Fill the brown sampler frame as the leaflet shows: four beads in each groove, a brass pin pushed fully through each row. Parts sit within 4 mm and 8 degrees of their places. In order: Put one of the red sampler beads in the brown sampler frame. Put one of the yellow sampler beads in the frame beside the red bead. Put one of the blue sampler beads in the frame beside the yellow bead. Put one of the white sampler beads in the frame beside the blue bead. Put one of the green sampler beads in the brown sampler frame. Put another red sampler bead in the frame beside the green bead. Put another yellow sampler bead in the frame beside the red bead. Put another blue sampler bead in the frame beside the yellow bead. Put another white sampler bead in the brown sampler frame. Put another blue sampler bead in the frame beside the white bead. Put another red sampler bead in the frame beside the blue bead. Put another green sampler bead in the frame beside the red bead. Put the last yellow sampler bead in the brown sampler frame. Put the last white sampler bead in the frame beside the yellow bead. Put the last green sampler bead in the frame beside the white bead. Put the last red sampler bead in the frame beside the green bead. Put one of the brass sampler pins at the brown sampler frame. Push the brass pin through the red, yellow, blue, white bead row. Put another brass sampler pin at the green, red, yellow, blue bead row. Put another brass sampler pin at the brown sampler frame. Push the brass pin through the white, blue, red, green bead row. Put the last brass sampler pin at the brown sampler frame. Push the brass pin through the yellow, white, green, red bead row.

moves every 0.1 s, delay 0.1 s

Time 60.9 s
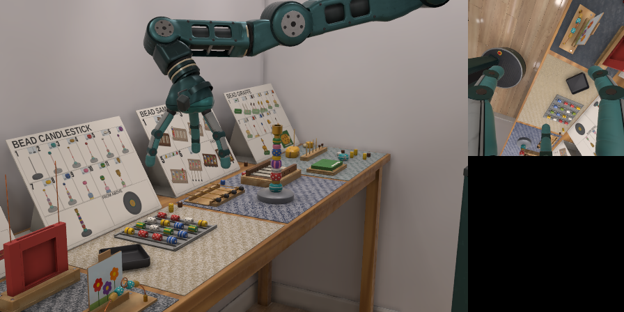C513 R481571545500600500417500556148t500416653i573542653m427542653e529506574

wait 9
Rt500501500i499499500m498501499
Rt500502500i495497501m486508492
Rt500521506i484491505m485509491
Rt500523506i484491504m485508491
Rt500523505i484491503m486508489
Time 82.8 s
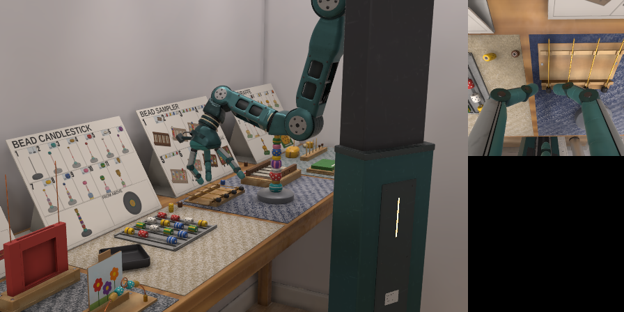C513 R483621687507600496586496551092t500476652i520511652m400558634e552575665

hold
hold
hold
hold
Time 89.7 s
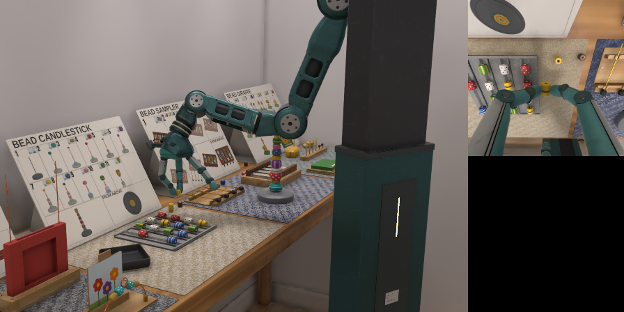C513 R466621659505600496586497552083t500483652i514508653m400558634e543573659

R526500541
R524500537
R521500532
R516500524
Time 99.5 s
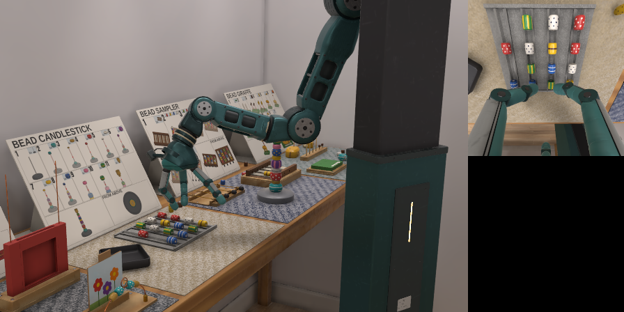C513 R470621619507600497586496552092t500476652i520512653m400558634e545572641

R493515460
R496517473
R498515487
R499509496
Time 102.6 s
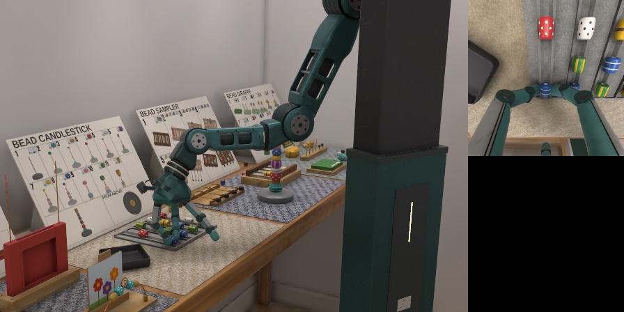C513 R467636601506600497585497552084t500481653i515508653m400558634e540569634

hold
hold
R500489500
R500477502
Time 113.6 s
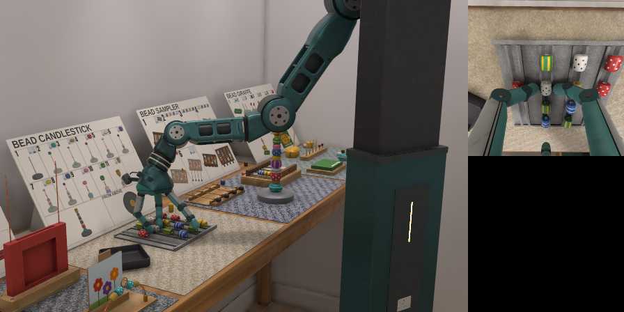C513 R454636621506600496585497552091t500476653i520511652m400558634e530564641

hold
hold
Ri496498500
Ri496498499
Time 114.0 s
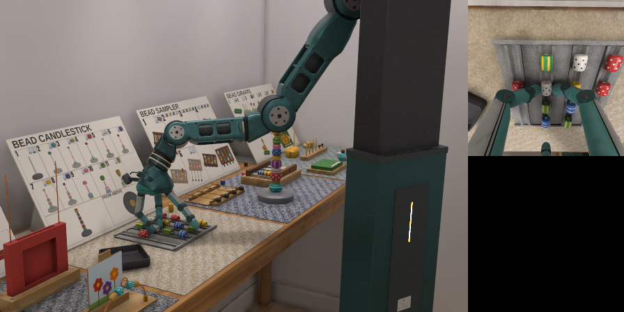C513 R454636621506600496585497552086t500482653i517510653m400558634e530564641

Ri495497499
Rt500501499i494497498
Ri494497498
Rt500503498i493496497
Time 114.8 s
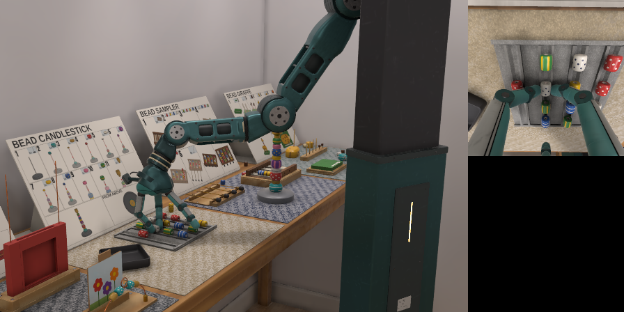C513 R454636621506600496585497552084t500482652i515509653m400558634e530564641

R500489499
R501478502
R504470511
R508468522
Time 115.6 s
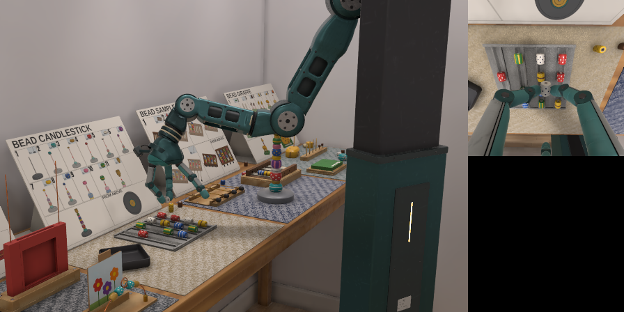C513 R461620638505600496585498552084t500482652i514508653m400558634e537569647

R519493552
R519495552
R518496552
R519497552
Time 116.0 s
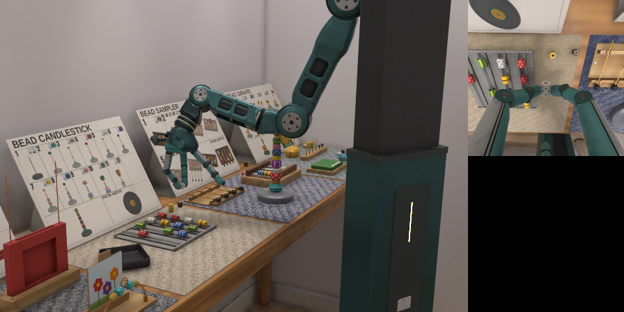C513 R470617664505600496585498552084t500482652i514508653m400558634e544571656

R519498553
R520499553
R520499552
R520499551
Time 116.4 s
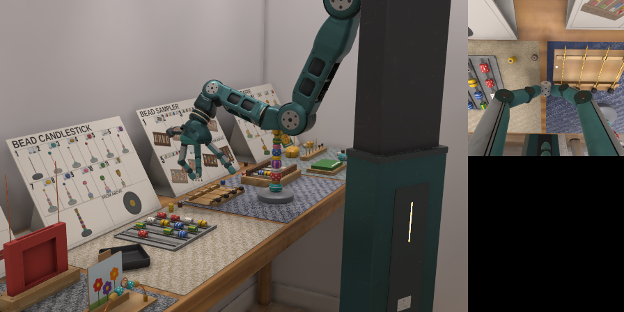C513 R479616687505600496585498552084t500482652i514508653m400558634e546570664

R521500551
R521501551
R523501551
R525502550
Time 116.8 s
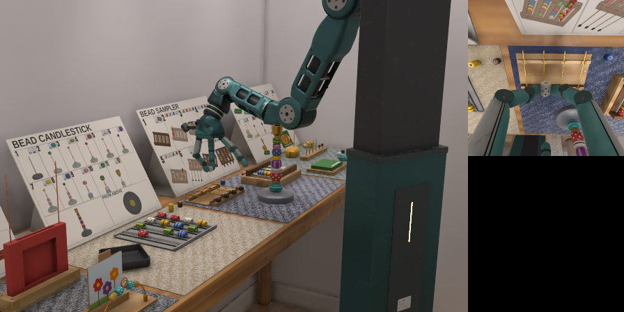C513 R489616709505600496585498552084t500482652i514508653m400558634e547567674

R527503548
R530504546
R534506543
R537507541
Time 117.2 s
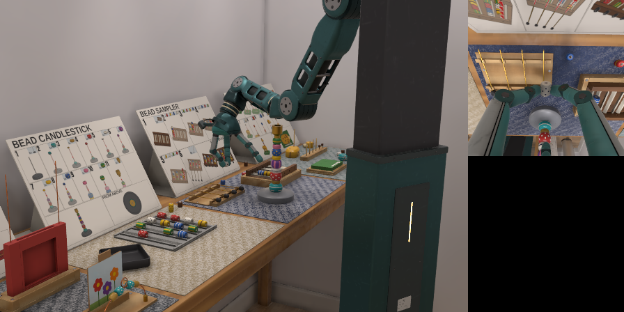C513 R502618729505600496585498552084t500482652i514508653m400558634e549564685

R540508537
R541509534
R536508528
R527506521
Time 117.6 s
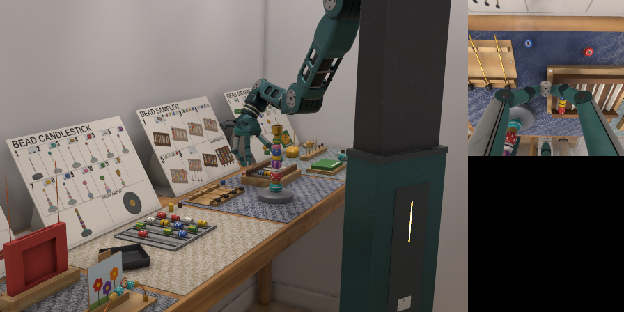C513 R517622742505600496585498552084t500482652i514508653m400558634e554561692

R517505513
R508504507
R503502502
hold
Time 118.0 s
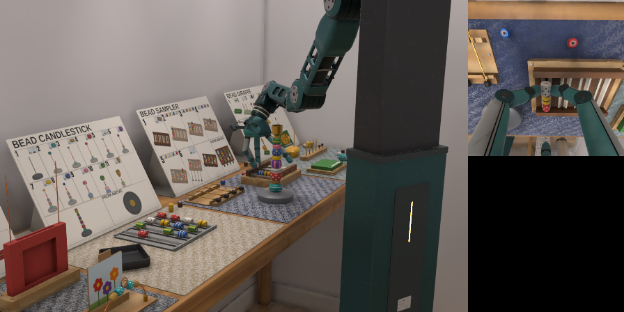C513 R524624747505600496585498552084t500482652i514508653m400558634e557558697

hold
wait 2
R500505500
R500510500
R500510500501500499500
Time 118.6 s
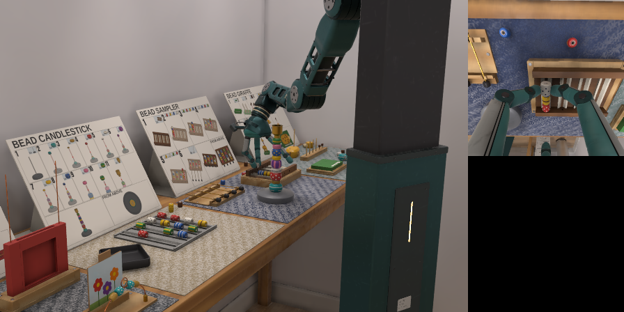C513 R524625747506600496585497552084t500482652i514508653m400558634e557558697

R500508500501501499500
R499507500
R500505500
hold
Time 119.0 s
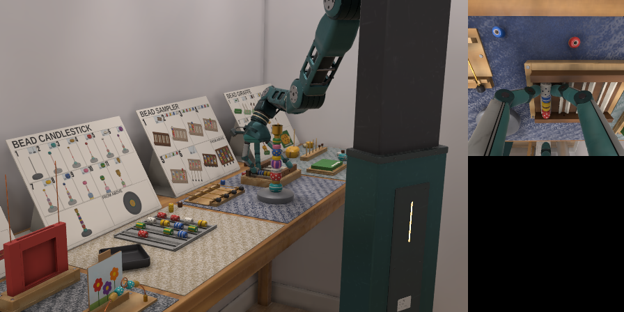C513 R524629747507600497586496551084t500482652i514508653m400558634e557558697

R500501500
hold
hold
hold
Rt500495500i503502500
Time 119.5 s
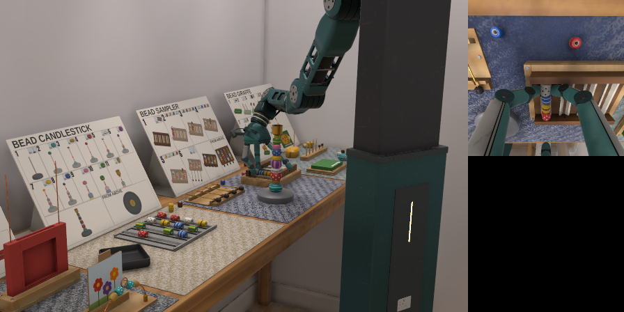C513 R524629747506600497586496551084t500482652i514508653m400558634e557558697

Rt500496499
Rt500496499
Rt500497500i503502500
Rt500499501i503502500
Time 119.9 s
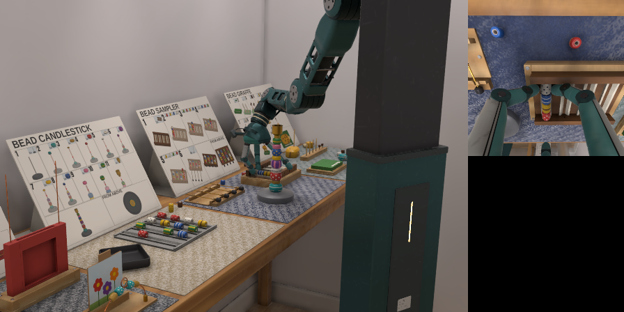C513 R524629747506600497586496551088t500478651i517510653m400558634e557558697

hold
hold
hold
hold
R500489500
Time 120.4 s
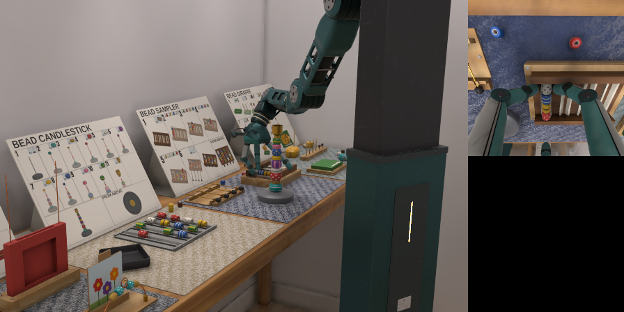C513 R524629747506600497586496551091t500477652i520511653m400558634e557558697

R498478499
R487478490
R474484480
R464489473
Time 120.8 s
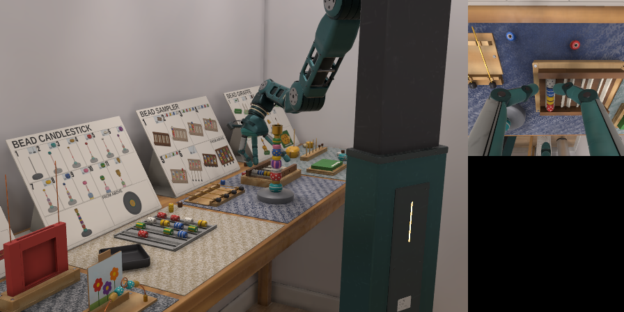C513 R520622744506600497586496551091t500477652i520511653m400558634e556560695

R460493469
R461494466
R464495464
R467495461
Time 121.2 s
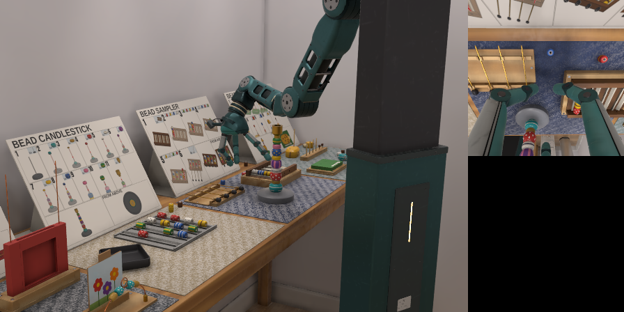C513 R501618729507600497586496552091t500477652i520511653m400558634e549564685

R471496457
R475497455
R478498453
R481498451
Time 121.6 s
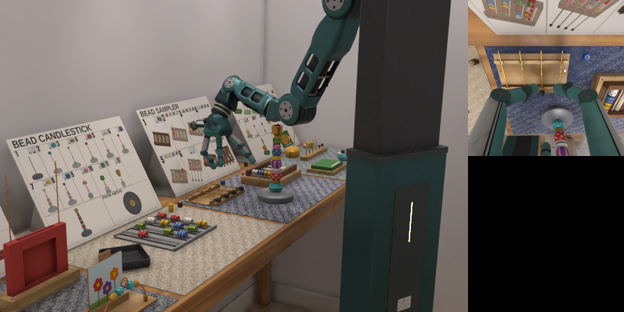C513 R491617712507600497586495552091t500477652i520511653m400558634e547567677

R483499451
R485500451
R485500450
R485500450
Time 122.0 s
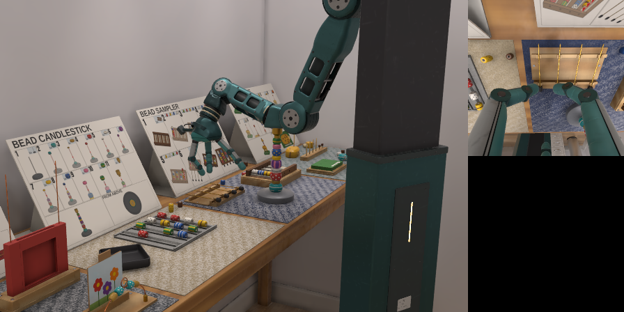C513 R483616691507600497586495552091t500477652i520511653m400558634e548570666

R486500450
R487501450
R487502450
R487503450
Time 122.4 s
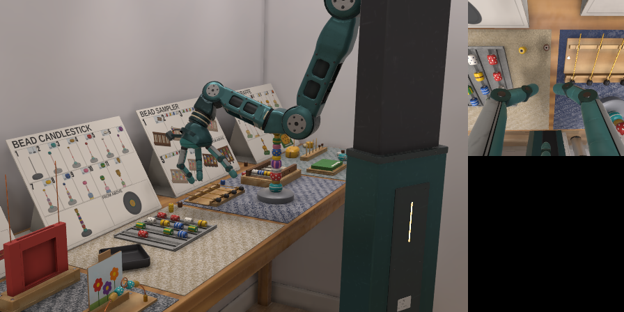C513 R477617669507600497586495551091t500477652i520511653m400558634e548572657

R487503450
R487505450
R487506450
R487507450
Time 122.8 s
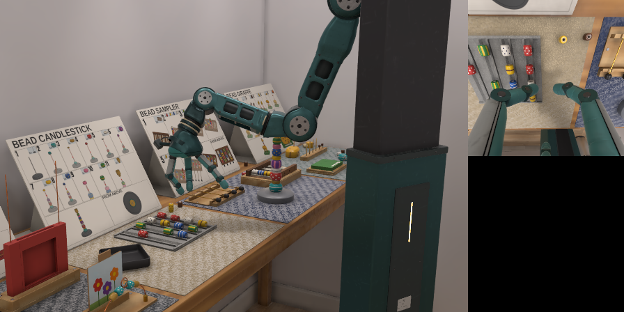C513 R471618647507600497586495551091t500477652i520511653m400558634e547572651

R487508450
R487510451
R488512453
R490515463
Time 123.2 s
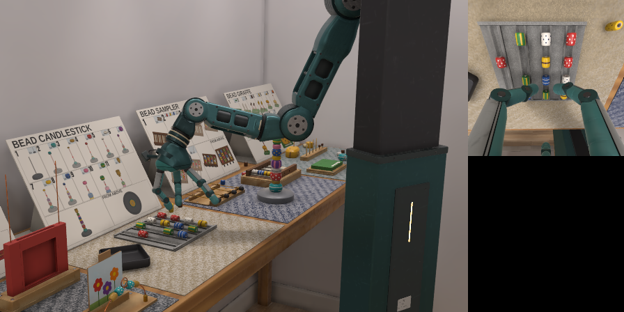C513 R465623623507600497586495551091t500477652i520511653m400558634e541570642

R494517475
R497514489
R499508497
R500504500
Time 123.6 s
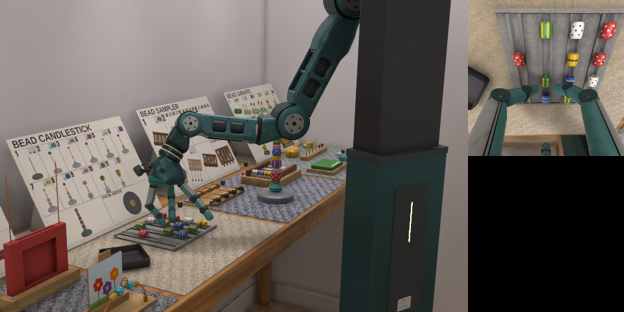C513 R463629616507600497586495551091t500477652i520511653m400558634e539569639

R501502501500500501500
hold
hold
hold
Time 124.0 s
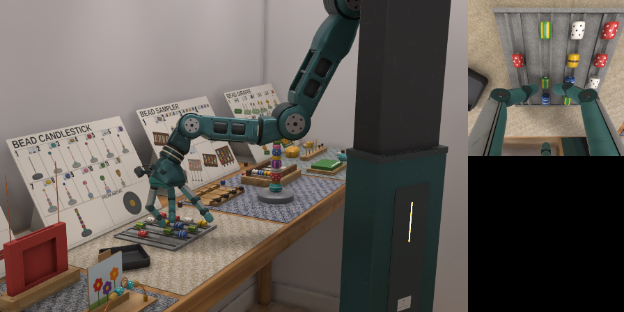C513 R463630616506600497586496551091t500477652i520511653m400558634e539569640

R500505500
R500511500
R501512500499499500500
R500510500
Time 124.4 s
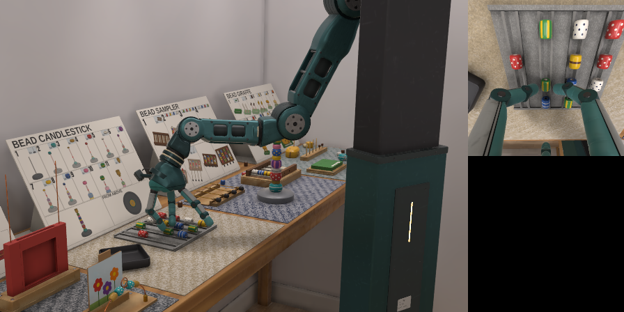C513 R463633616506600497585496552091t500477652i520511653m400558634e539569640

R500508501
R500505500
R500502500
hold
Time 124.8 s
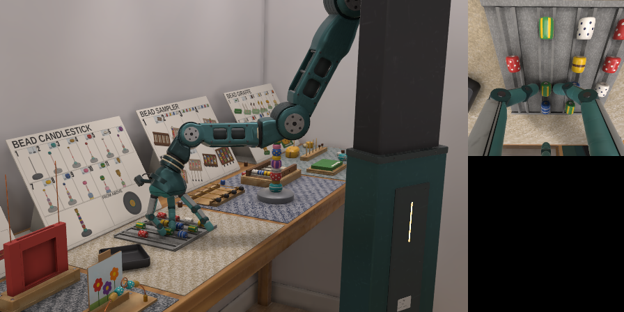C513 R463636616506600496585496552091t500477652i520511653m400558634e539569640

R500500500
hold
Rt500505500i496498500
hold
Rt500505500
Ri496498499
hold
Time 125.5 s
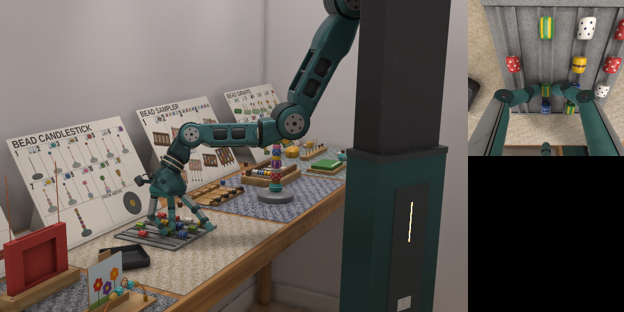C513 R463636616506600496585496552086t500481652i517510653m400558634e539569640

Rt500502500i495497499
hold
Rt500503500i495497499
Ri494497498
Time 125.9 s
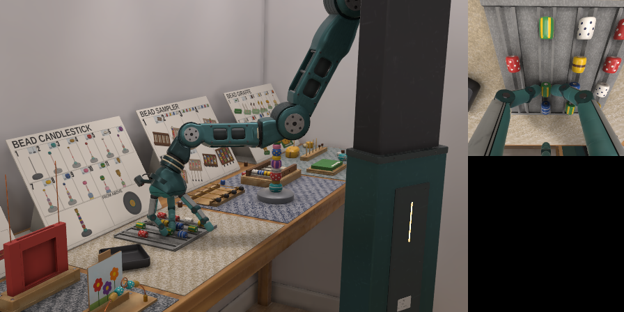C513 R463636616506600496585496552084t500482653i515509653m400558634e539569640

Rt500504499i494496497
Rt500504498
hold
hold
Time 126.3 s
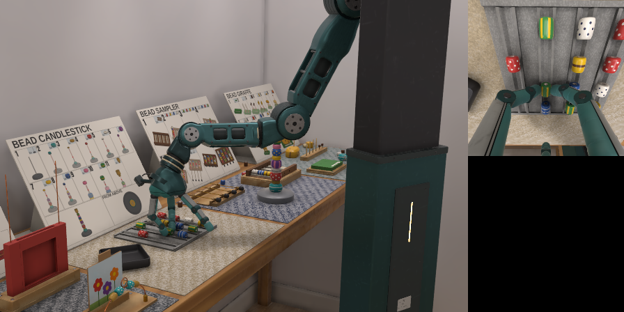C513 R463636616506600496585497552084t500482653i515508653m400558634e539569640

R500489500
R500477502
R502470510
R505469521
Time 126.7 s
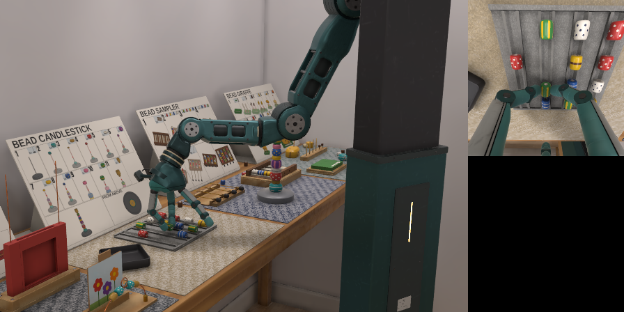C513 R463631617506600496585497552084t500482653i515508653m400558634e539569640

R508476535
R510486547
R511491552
R512493553
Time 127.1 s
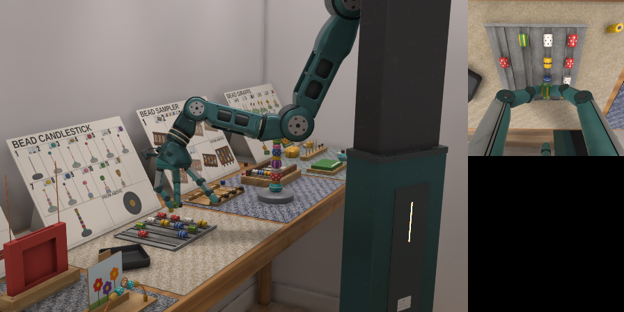C513 R466621631506600496585497552084t500482653i515508653m400558634e543571645

R512494553
R512495552
R512495552
R513496552
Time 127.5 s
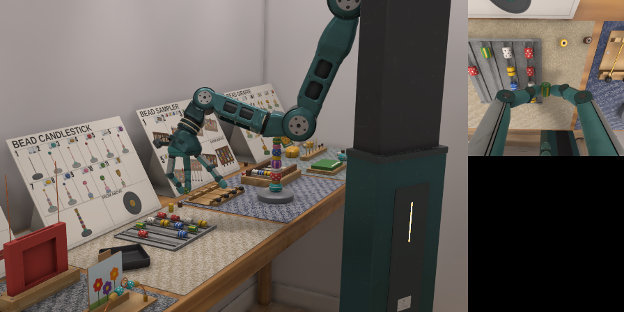C513 R472618653506600496585497552084t500482653i515508653m400558634e547572652

R512497552
R513498552
R514499552
R515499552
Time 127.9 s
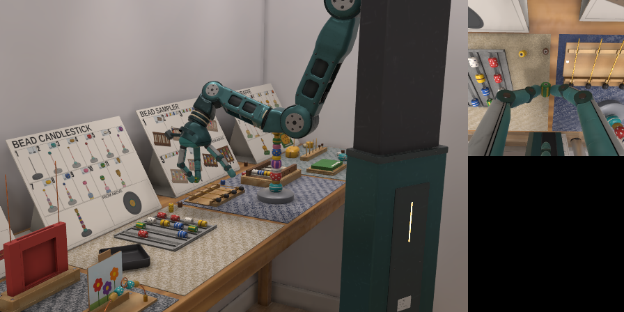C513 R477616676506600496585497552084t500482653i515508653m400558634e547572660

R515498552
R516499551
R518500550
R520501550
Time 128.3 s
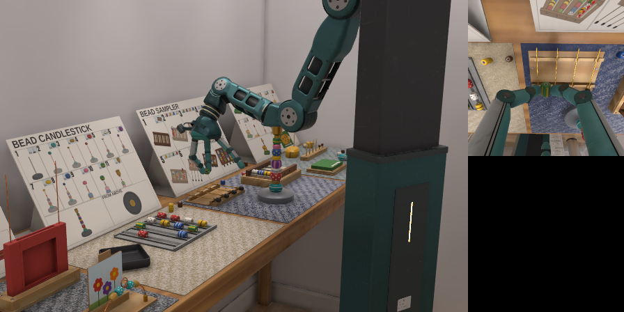C513 R484616699506600496585497552083t500482653i515508653m400558634e546569669

R522501549
R525501547
R530502544
R535503540
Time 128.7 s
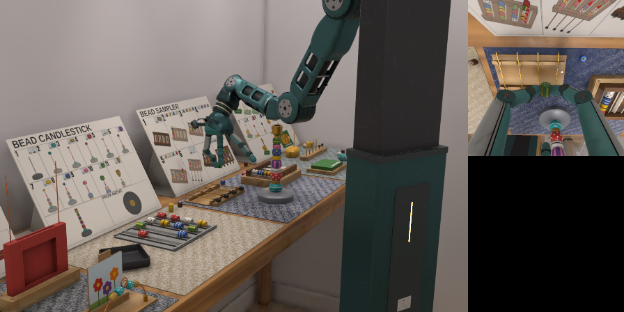C513 R494616720506600496585497552083t500482653i515508653m400558634e547565680

R540504535
R544505530
R547506526
R548507524
